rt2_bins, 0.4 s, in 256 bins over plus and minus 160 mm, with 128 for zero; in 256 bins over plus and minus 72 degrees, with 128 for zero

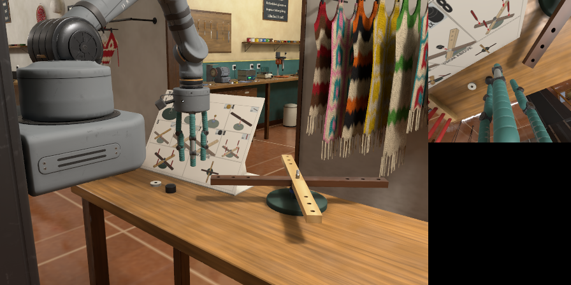R 493 190 107, 0 0 -100, 32 -95 0, 54. Base. Camera -197 -560 400, 70 67 -24, 69 -72 -1

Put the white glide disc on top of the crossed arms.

0 107 198 119 128 128 148 147 128 128 128
